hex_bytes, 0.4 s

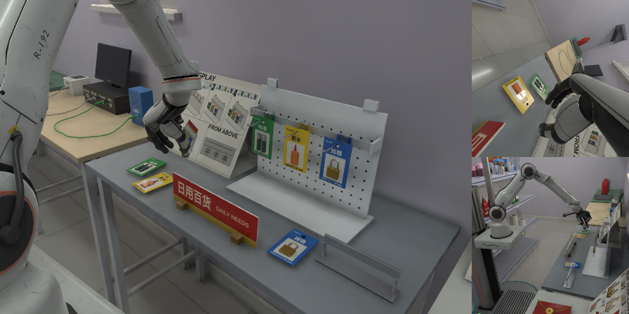R -171 437 968, 27 90 33, -80 2 60, 50, tips 21 30 177, 33 102 178, 9 102 178, -14 58 94, -30 56 85. Base. Camera 542, 1 43 90, 100 -1 0

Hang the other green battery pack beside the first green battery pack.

8F2C308977D1B4079AA0F800800800800800800800800800800800800800800800800800800
